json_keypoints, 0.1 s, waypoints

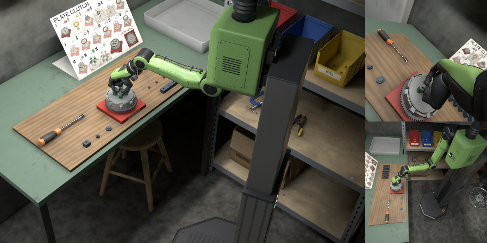R 555 -164 965, 1 0 -100, 100 -2 1, 0, tips 15 36 106, 20 53 108, 6 45 70, -10 41 62. Base. Camera -224 1238 2317, 24 -68 -69, -93 -37 4
{"arm": {"points": [553.9, -163.9, 1085.2, 544.6, -163.9, 965.1, 564.6, -164.3, 965.2], "thumb": [14.5, 36.1, 106.2], "index": [20.2, 53.2, 108.1], "middle": [6.5, 44.6, 69.5], "ring": [-9.9, 41.1, 61.8]}, "base": [0.0, 0.0, 0.000]}

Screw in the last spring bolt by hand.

{"arm": {"points": [552.7, -161.7, 1085.1, 542.3, -161.4, 964.9, 566.1, -162.0, 965.2], "thumb": [13.9, 32.4, 106.2], "index": [22.7, 58.8, 108.1], "middle": [6.5, 44.6, 68.8], "ring": [-9.9, 40.9, 61.1]}, "base": [0.0, 0.0, 0.001]}
